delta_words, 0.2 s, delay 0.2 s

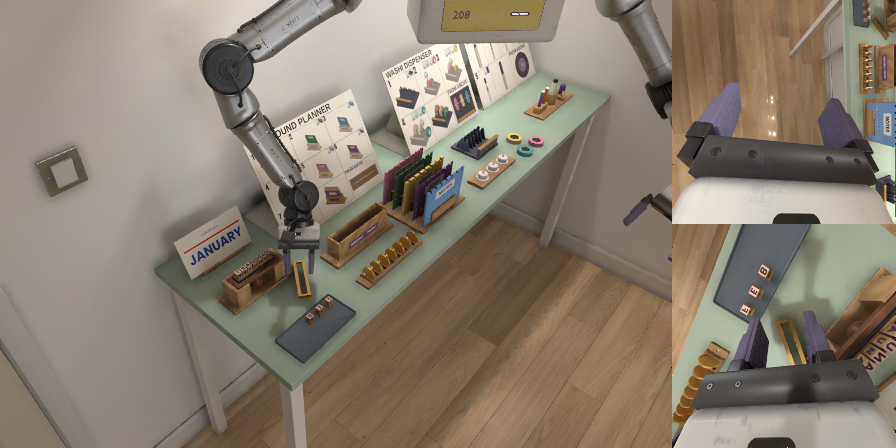R -84 920 903, 0 87 -49, -100 0 0, 44. L 630 725 798, -66 68 -32, -58 -19 79, 94. Camera 1024, 0 66 75, 100 0 0

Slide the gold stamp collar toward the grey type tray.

R right 8 down 35 near 7 tipaway 5 ccw 10 L right 0
